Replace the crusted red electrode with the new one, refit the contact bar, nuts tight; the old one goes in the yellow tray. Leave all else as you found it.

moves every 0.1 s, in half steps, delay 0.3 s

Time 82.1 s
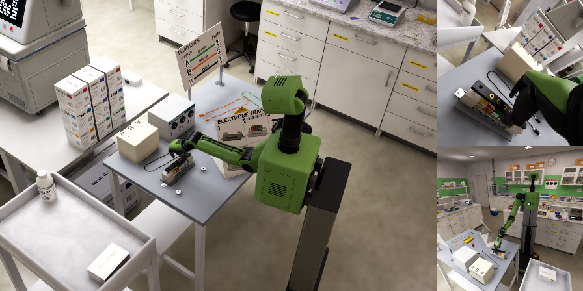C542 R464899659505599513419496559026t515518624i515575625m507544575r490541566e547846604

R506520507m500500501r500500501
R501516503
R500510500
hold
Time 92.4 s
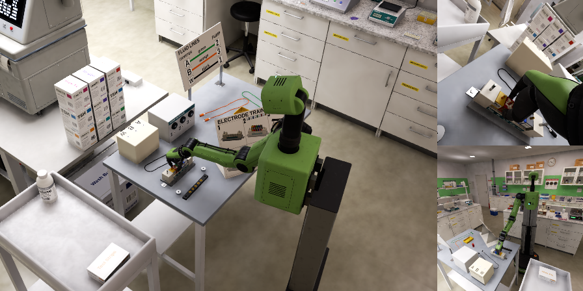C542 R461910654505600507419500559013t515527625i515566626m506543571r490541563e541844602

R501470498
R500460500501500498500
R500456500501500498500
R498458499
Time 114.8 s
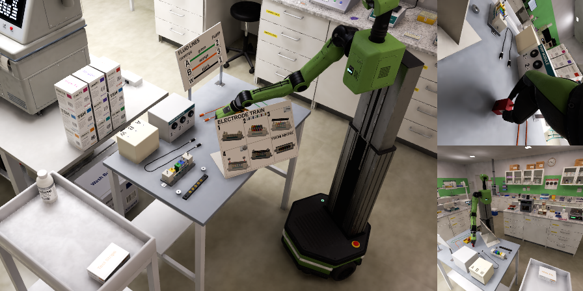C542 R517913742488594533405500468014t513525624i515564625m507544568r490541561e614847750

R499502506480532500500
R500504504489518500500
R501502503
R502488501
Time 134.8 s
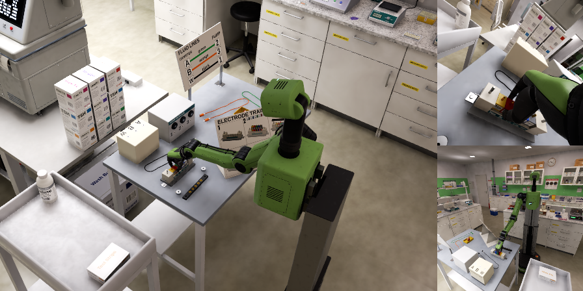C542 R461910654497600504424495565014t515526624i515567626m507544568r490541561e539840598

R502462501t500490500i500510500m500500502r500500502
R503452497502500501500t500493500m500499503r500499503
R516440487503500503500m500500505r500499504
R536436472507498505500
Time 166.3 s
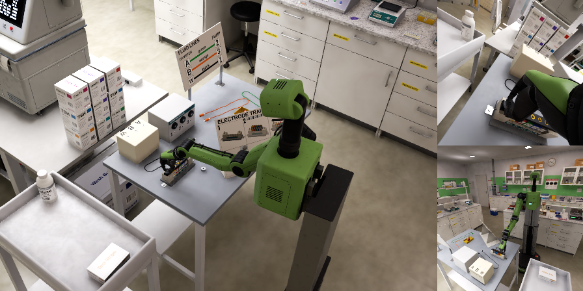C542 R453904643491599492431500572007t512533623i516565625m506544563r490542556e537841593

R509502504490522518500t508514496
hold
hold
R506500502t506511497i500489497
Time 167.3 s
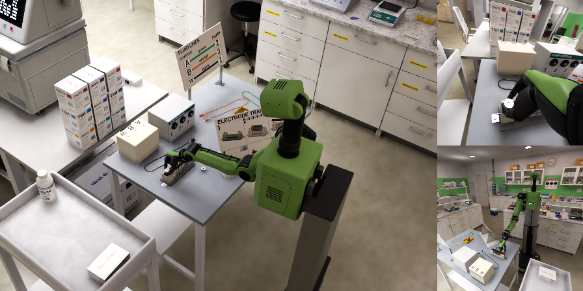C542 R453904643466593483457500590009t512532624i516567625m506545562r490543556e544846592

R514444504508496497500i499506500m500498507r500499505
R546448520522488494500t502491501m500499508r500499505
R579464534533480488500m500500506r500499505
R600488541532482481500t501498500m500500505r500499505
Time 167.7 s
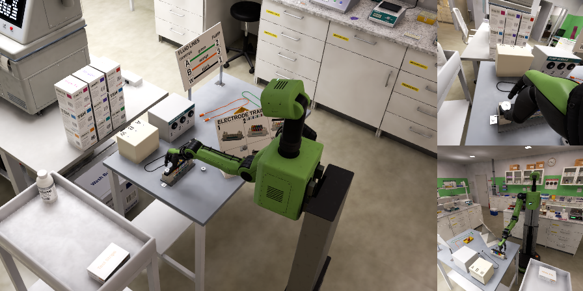C542 R455896644467593485456498590021t513524624i516574626m506544565r490542558e547847592

R604512547524490475500r500499504
R599536547512500472500
R591552546501508472500
R576564542494512473500
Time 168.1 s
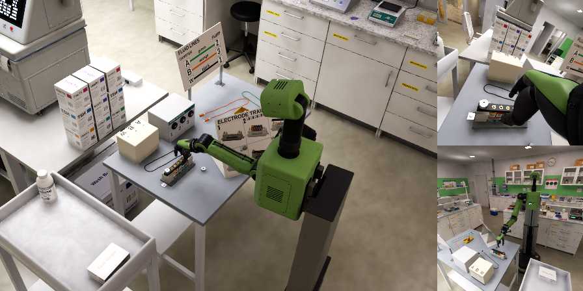C542 R470890651475597501446486583027t514518625i515576625m506544572r490541564e560851594

R559568534492514479500
R535558520492510488500
R514544508
R504524502
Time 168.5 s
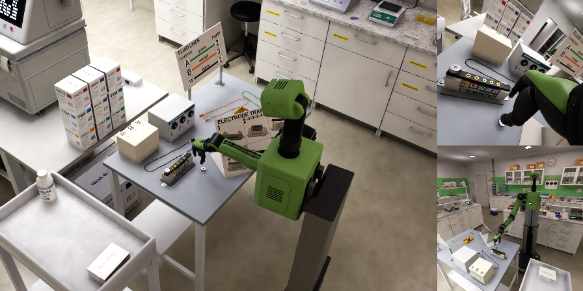C542 R491901661495600504447494584027t514517625i515576625m506543574r490540566e569850599

R500506500500500500500
hold
hold
hold
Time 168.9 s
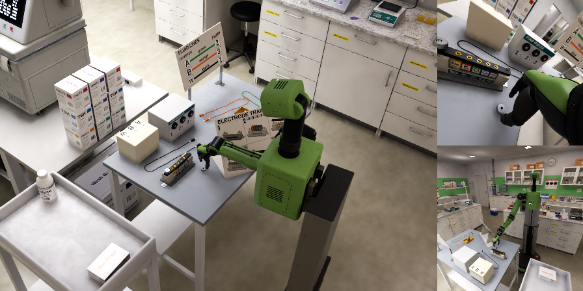C542 R496911663501600500450500587027t514517625i515576625m506543574r490540566e567849600

hold
hold
R498500499
hold
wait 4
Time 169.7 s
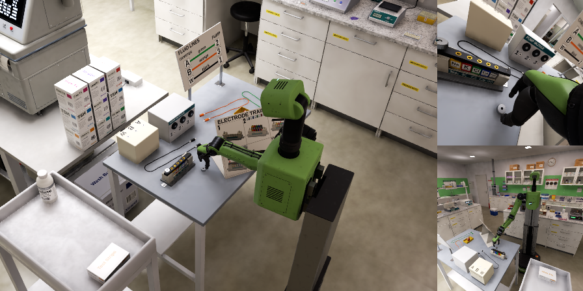C542 R495911663501600500450500587027t514517625i515576625m506543574r490540566e567849600

hold
R500520500500498500500t501503500i500497500
R500538500500496500500t501508499i500493499m500500499r500500498
R500544500500496500500t501503500i500498500m500500501r500499500
R500536500502496501500t500507499i500494499m500500499r500500499
R502522501t500498500i500502500m500500501r500500501
hold
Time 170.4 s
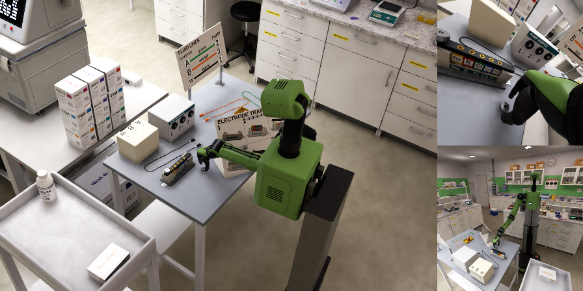C542 R495917663501600500448501586020t515522624i515571625m506543573r490540565e566849600

R500500500500500500500
Rt500503500i500497500
hold
Rt500504500
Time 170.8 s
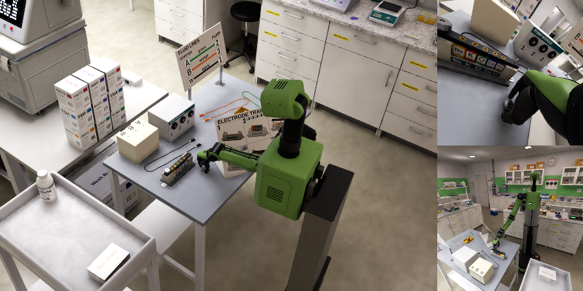C542 R495921663500600500447500585021t515522624i516572625m506543574r490540566e564849600

Rt500504500i500497500
Ri499497500
Rt499503500i499497500
Rt500503500i500497500
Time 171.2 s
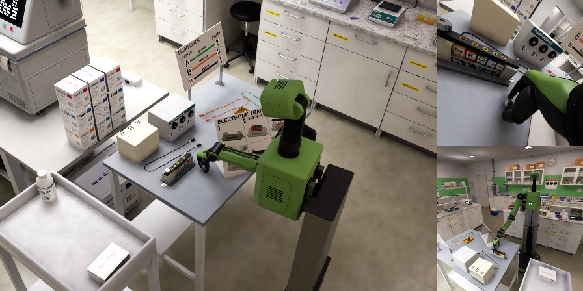C542 R495921663500600500447500585016t515525624i516569625m506543574r490540566e564849600

Rt500503500i500496500
Rt500499500
Rt500502499i500498499
Rt500507498i501494498m500500498r500500498
Rt501512497i501491497m500500497r500500497
Rm500500497
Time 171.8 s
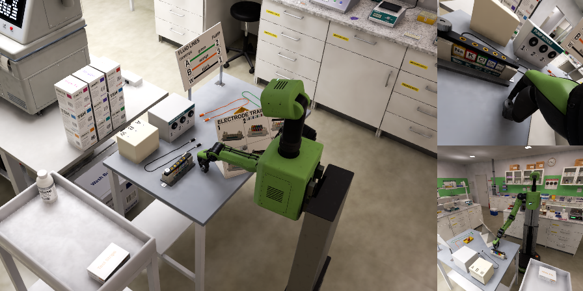C542 R495921663500600500447500585012t515527624i515565625m506543574r490540566e564849600

R501496498i501491498m500500497r500500497
R500480500m500500497r500500497
R497460501503500499500m500500497
R495440502503502499500m500500497r500500497
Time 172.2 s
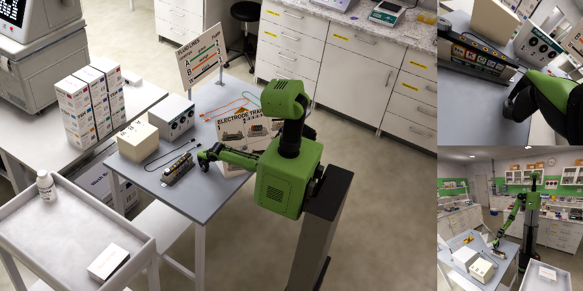C542 R495921663500600500447500585010t515530624i515565625m506543571r490540563e564849600

R489422506503502499500
R472410514503502497500m500500497r500501497
R457408523
R440420533m500500497
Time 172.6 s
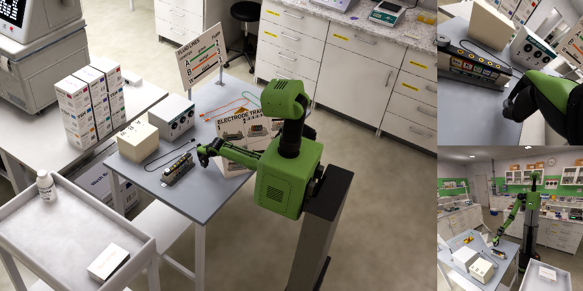C542 R494908664501600502448499585010t515530624i515565625m507544567r490540559e567849601

R431442540498500499500m500501498r500501499
R439488535497498501500
R456528527497498503500
R478542515497498503500m500501499r499501499
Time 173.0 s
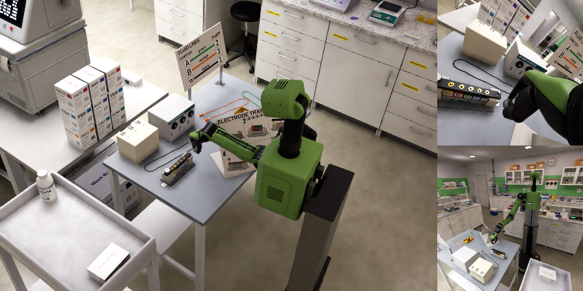C542 R484892670502600503448499586010t515530624i515565625m507544564r490541557e560845605

R494536504
R503522499
hold
hold
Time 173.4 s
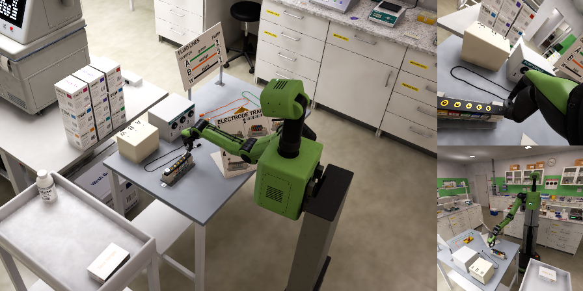C542 R476897675501600500447501585010t515530624i515565625m507545563r490543556e546837609

R500500500
hold
hold
hold
hold
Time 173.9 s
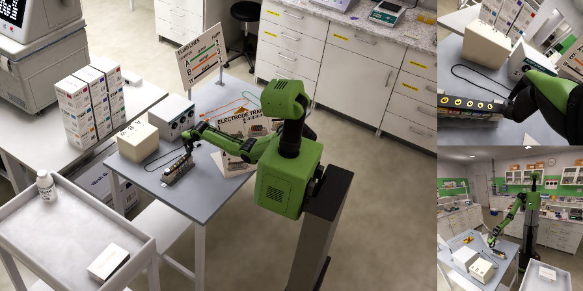C542 R476899675500600500447500585010t515530624i515565625m507545563r489543556e546837609

R499504497
R499510497500498500500
R498512499
R498510499
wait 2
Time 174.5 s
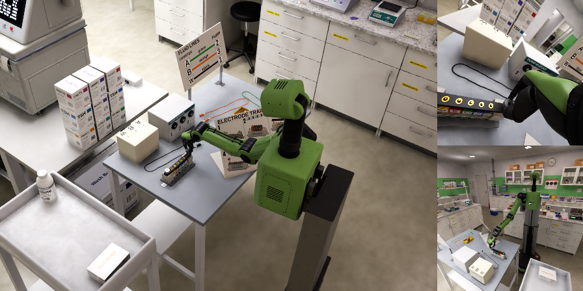C542 R476900674500600500446500584010t515530624i515565625m507545563r489543556e546837608

hold
R500506500
R500512500500498500500
hold
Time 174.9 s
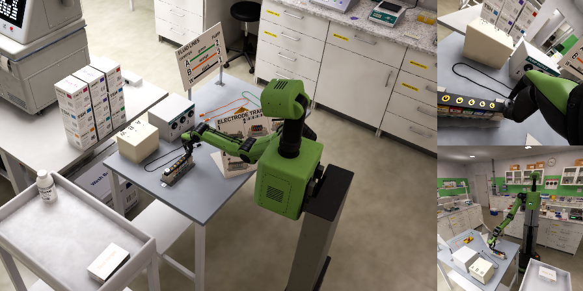C542 R476901674500600500446500584010t515530624i515565625m507545563r489543556e545837608

R500502500
hold
hold
Rt500505499i501495499
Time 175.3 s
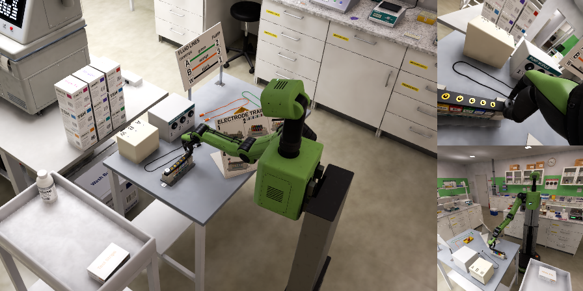C542 R476903674500600500446500584010t515530624i515565625m507545563r489543556e544837609

Rt501500500i500499500
R500498500t500498500i500502500
R503498497t500497500i500503500
R514500487500502500500t500497500i500504500
R528502480500504500500t500492500i500508500m500499503r500499502
R537502479500504500500i500506499m500499506r501498506
R536502478498504499500t500494500i501502499r501498508
R523502473498502499500i501497499m500500506r501498506
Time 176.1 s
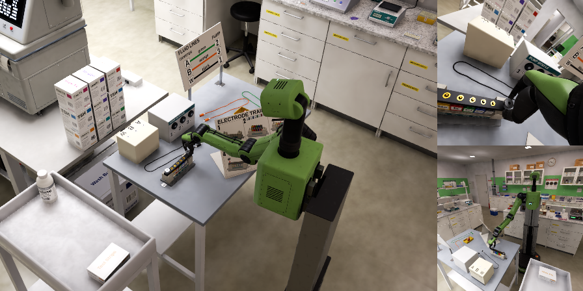C542 R477902673500600500446500584016t515527624i515571626m507545563r489543556e547838608

R505502467500496500500i501494500m500500505r500499504
R486502466500490500500i501494500m500499505r500500503
R469500471500488500500i501495501
R458500486500490500500
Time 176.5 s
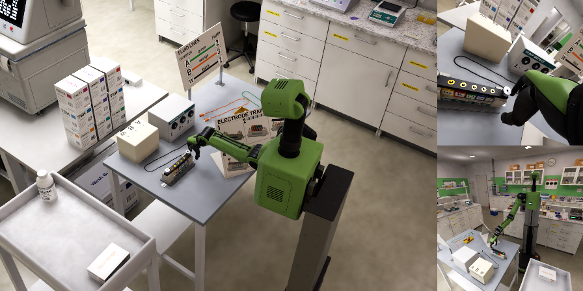C542 R484903669500600500448500586028t515519624i514581625m507544569r490540563e555844605

R460502507i501501501
R474502524i501502500
R495502533500504500500i500503500
R518500529500508500500
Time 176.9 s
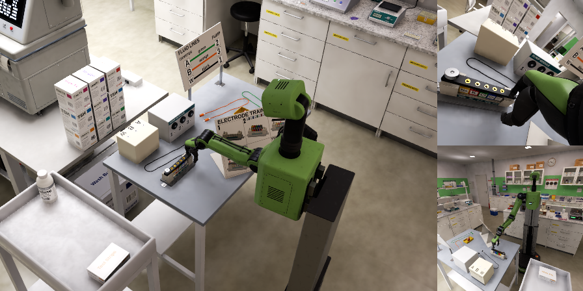C542 R478903665500600501442500582023t515519624i515571625m507543574r490540566e551843603

R532498522500510500500i498504500
R543500512500510500500
R544502495500508500500
R530502476498502499500i499491500
